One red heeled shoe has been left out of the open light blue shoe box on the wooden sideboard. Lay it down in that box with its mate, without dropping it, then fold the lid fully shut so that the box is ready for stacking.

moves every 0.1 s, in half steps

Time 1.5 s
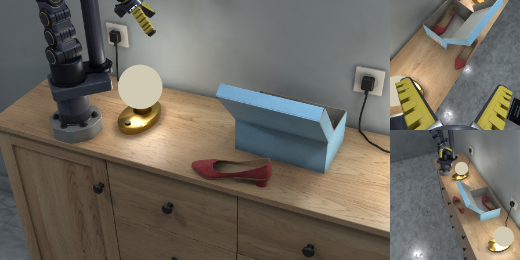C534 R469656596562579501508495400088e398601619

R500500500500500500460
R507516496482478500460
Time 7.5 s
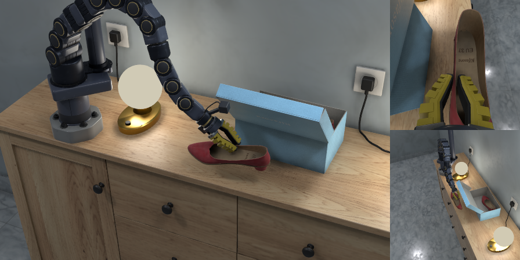C534 R518731572572567481450531419003e469656596

R481404459498512500500
R480406454500512502500e447422473
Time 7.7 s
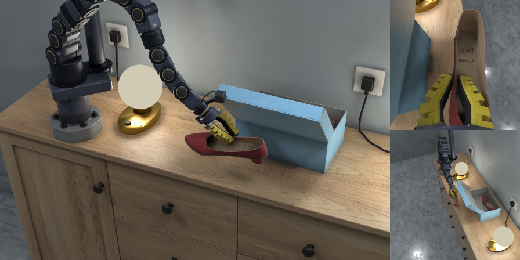C534 R516721568571567478446530421003e464647595

R483402449498512501500e442426468
R487400452495512503500e442434476
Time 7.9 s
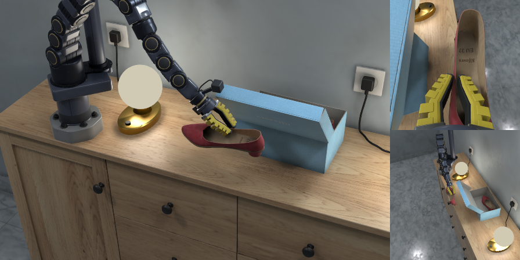C534 R514711563569567474443529423003e458639592

R497398462491512504500e451440490
R510394476489514504500
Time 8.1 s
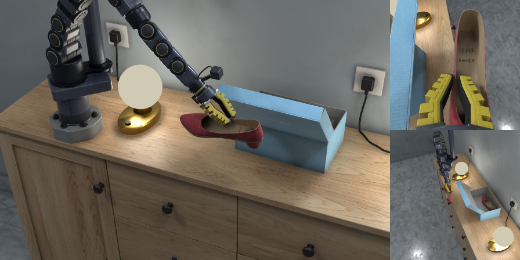C534 R515700559567567469439526425003e452633590

R528400505488514505500
R546410531486512509500
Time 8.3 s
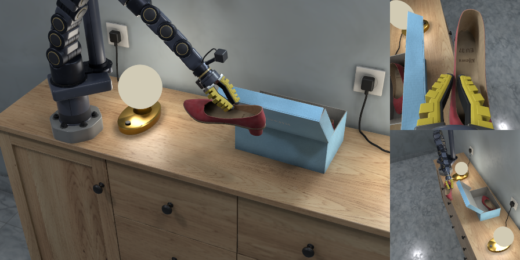C534 R518690560563568463435521427003e451627593

R561424554486510509500
R565442571488508507500
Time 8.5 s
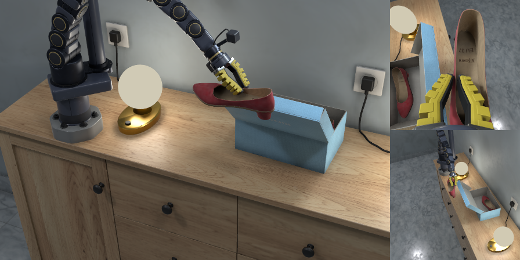C534 R524683566560568457431515429003e455623602

R569460580488506505500
R572476585488504505500
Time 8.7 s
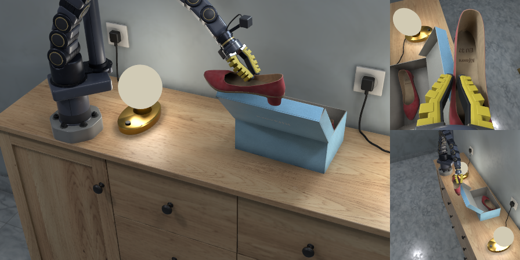C534 R531679575557567453429511430003e461622611

R572492585489502504500
R570510585491502504500
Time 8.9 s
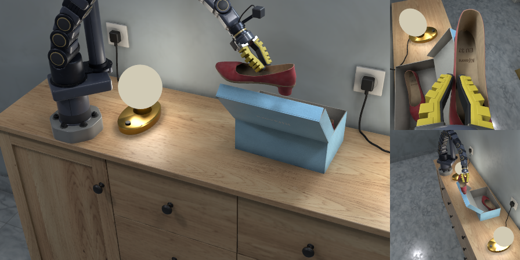C534 R539679583556566450429507430003e468623619

R569528582493500504500
R564542577495496503500
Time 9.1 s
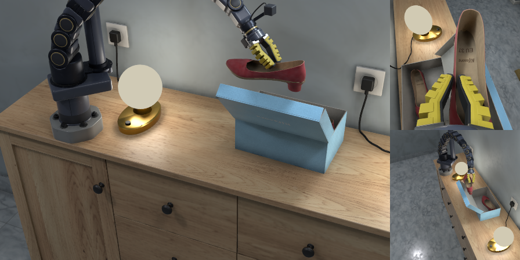C534 R547682592555566448429504430003e475628627

R560558568496494501500
R554570558495494503500
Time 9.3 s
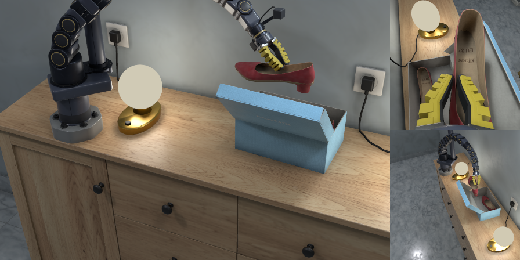C534 R553689599555566449430502428003e480634631

R548582548498492501500
R542592539498490500500
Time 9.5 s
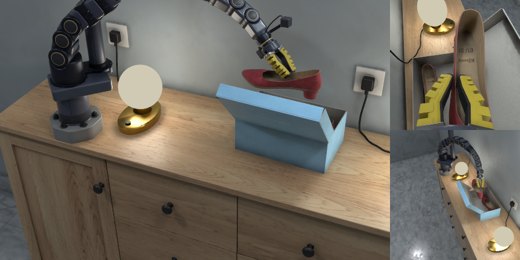C534 R558698604557565450433502426003e486642635

R535598527498490500500
R528598521500490502500
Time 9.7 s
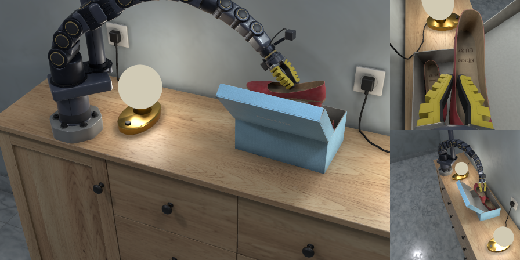C534 R562709607558565451435501424003e490651635

R522586511500490500500
R515574506500492500500
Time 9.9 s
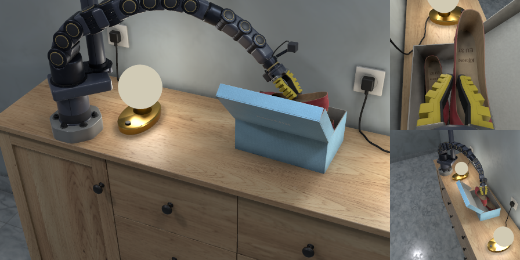C534 R564718608560565454438501421003e492659634

R507542504
R502512500500498500500
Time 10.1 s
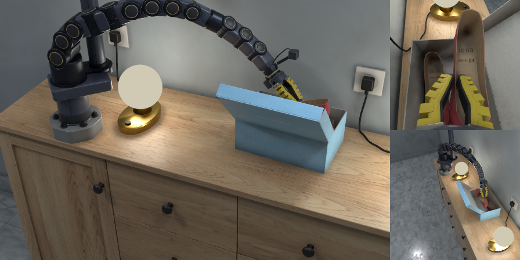C534 R564722608560565454439501421003e493663633

hold
R500498500
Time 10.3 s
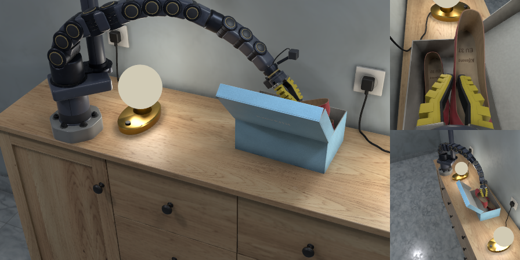C534 R564722608560566455439501421003e493663633

R500502500498500500500e503498505
R499520498497502497500
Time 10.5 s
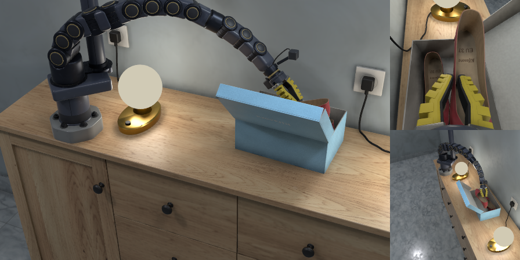C534 R564723608561565454439501420003e493663634

R497540495497504495500
R497560495
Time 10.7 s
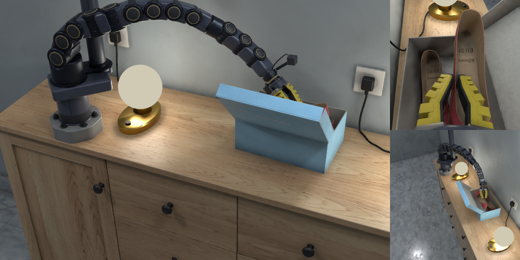C534 R564728607561563453438501421003e494667633

R497572495
R497574495
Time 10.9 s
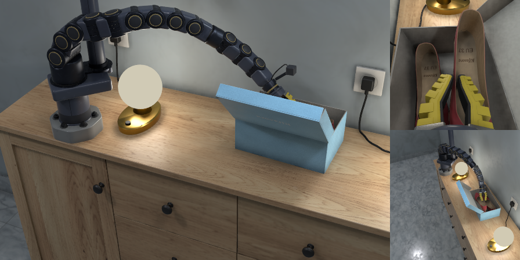C534 R564736607561563453438501421003e494674632

R495572495
R495562495
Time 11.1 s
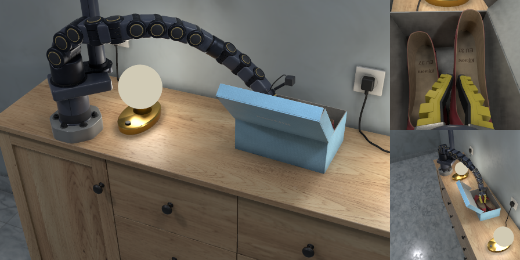C534 R563744606561563453438501421003e494681630

R497552495
R497540495
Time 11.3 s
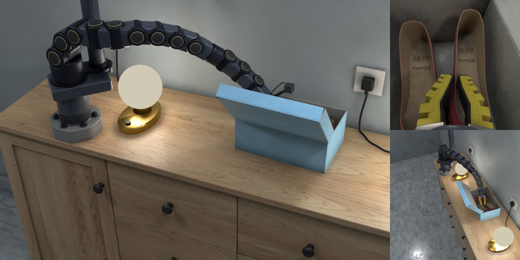C534 R563749606561563453438501421003e494686628

R497530497
R498520500
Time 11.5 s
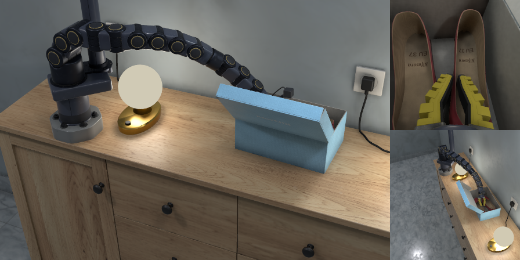C534 R563752605561564453438501421003e494690627

R500510500498500500510
R500504500500502500509
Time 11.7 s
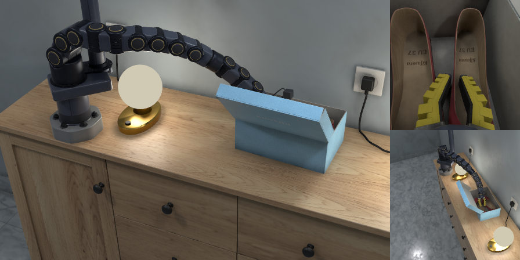C534 R563753605561563452438501421018e494691627

hold
hold
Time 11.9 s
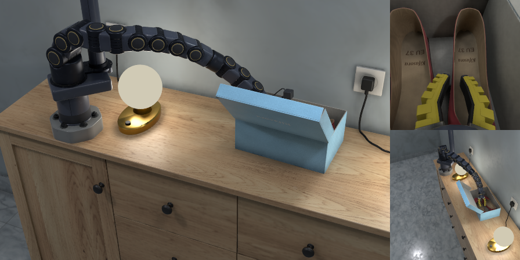C534 R563753605561563452438501422017e494691627

hold
hold
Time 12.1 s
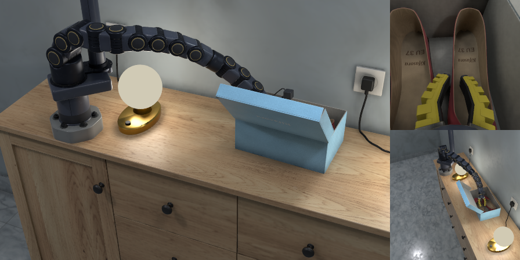C534 R563753606561563452438501422017e494691627

R500468500
R502434500
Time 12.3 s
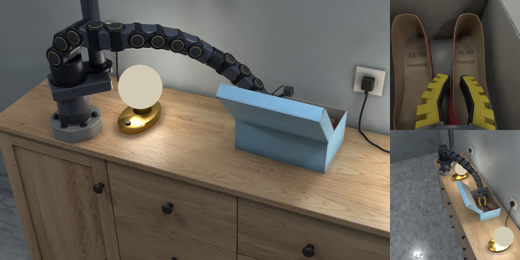C534 R563748606561563452438501422017e494689628

R502408500
R498400500
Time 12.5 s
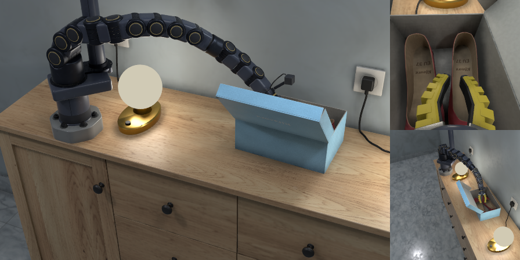C534 R563738606561563452438501422017e494680630

R495390495500498500500
R490392489
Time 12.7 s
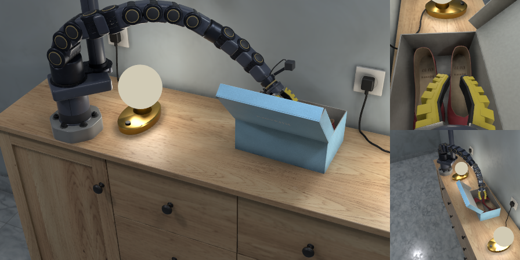C534 R562726605562563453438501421017e493669631

R484392480501500502500
R475398474
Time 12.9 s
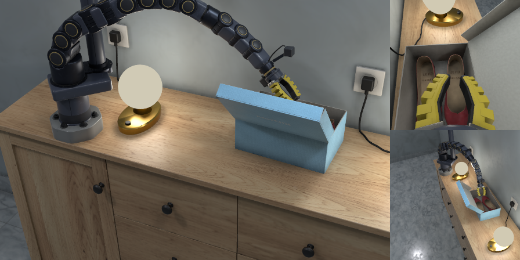C534 R560715602561564453438501421017e491658632

R469402464501498502500
R462410454
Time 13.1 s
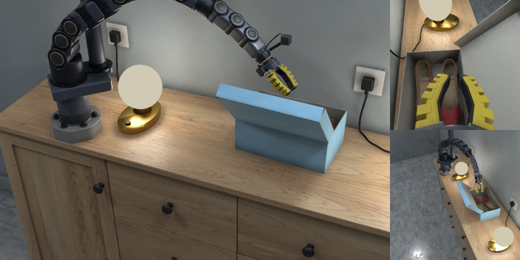C534 R557704598561565454439501421017e487648630

R457414447501500502500
R450424441501500504500
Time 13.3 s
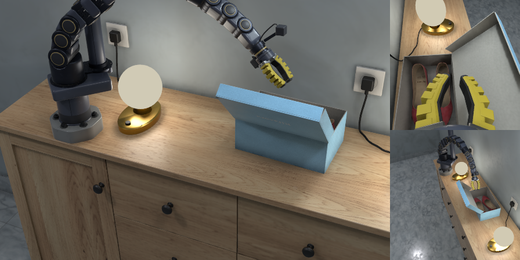C534 R552695593560565454439501421017e482640626

R444436433
R439444426501498502500
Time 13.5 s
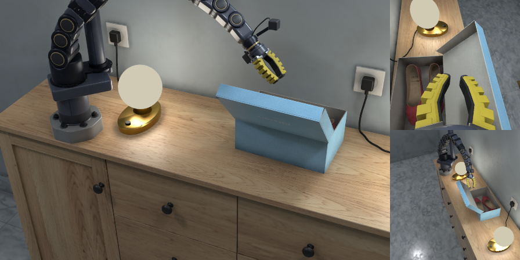C534 R546689585560566455439501421017e477633621

R433462420
R431478418501500504500
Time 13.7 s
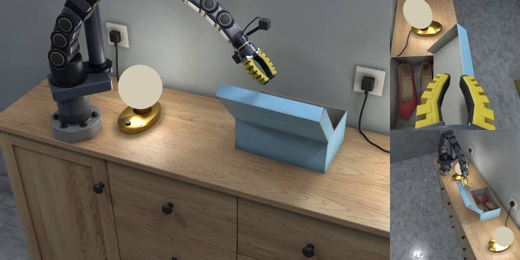C534 R538685577560567456440501420017e470628614

R432502414501500504500
R433524416501498504500
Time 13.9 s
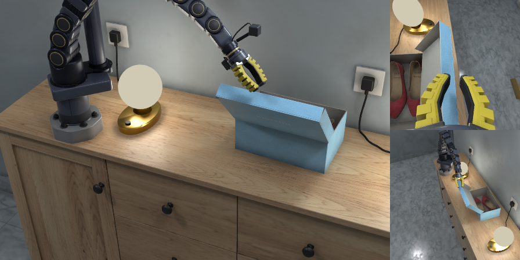C534 R531686568559568457440501420017e464627607

R439550426501498504500
R453566439501498502500
